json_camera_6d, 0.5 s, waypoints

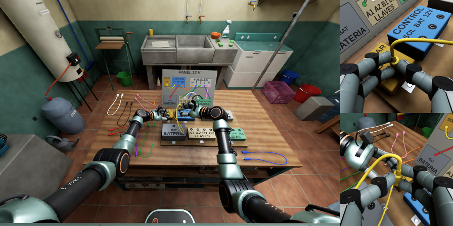R 67 -24 749, -69 -15 71, 61 -64 46, 3, tips 0 -9 144, 12 12 147, -12 10 146. L -18 10 888, 66 -5 75, 56 70 -44, 3, tips 0 9 144, 12 -13 146, -12 -10 146. Base. Head 0 48. Camera 746, 0 -67 -74
{"right": {"position": [0.067, -0.024, 0.749], "rotation": [-0.387, -0.752, -0.533, 0.610, -0.643, 0.464], "gripper": 0.003, "thumb": [0.000, -0.009, 0.144], "index": [0.012, 0.012, 0.147], "middle": [-0.012, 0.010, 0.146]}, "left": {"position": [-0.018, 0.010, 0.888], "rotation": [0.499, -0.712, -0.495, 0.558, 0.700, -0.445], "gripper": 0.003, "thumb": [0.000, 0.009, 0.144], "index": [0.012, -0.013, 0.146], "middle": [-0.012, -0.010, 0.146]}, "base": [0.000, 0.000, 0.000], "head": [0.000, 0.836]}

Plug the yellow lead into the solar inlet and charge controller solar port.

{"right": {"position": [0.068, -0.019, 0.759], "rotation": [-0.387, -0.753, -0.531, 0.610, -0.642, 0.466], "gripper": 0.000, "thumb": [0.000, 0.007, 0.136], "index": [0.012, -0.003, 0.140], "middle": [-0.012, -0.003, 0.141]}, "left": {"position": [-0.018, 0.010, 0.888], "rotation": [0.499, -0.712, -0.494, 0.558, 0.700, -0.446], "gripper": 0.000, "thumb": [0.000, 0.012, 0.143], "index": [0.012, -0.013, 0.146], "middle": [-0.012, -0.012, 0.145]}, "base": [0.000, 0.000, 0.000], "head": [0.000, 0.837]}
